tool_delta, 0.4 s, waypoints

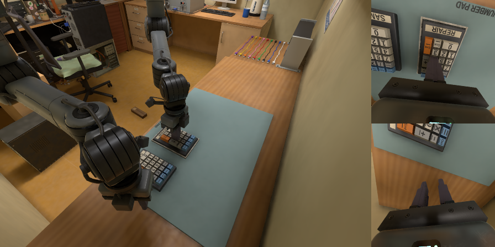R -111 437 160, 0 100 0, 100 0 -3, 28. L -28 485 416, 0 100 0, 52 0 86, 0. Base. Camera 537, 1 71 70, 100 -2 0

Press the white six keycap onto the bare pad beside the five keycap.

R499500499501500499500 L500502497500500500501 B500500500
